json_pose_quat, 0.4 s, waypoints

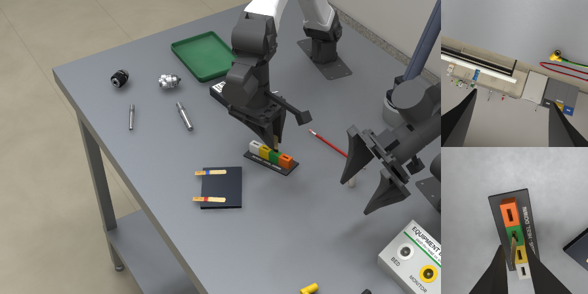R 331 29 60, -2 -2 -100, 85 53 -2, 22. L 280 299 123, 85 1 -52, -10 98 -14, 75. Camera 771 1144 1051, -21 -74 -64, -94 33 -7
{"right": {"position": [0.331, 0.029, 0.060], "rotation": [0.003, -0.487, -0.873, 0.011], "gripper": 0.022}, "left": {"position": [0.280, 0.299, 0.123], "rotation": [0.488, -0.081, 0.868, -0.038], "gripper": 0.075}}

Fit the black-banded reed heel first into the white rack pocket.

{"right": {"position": [0.332, 0.030, 0.046]}}
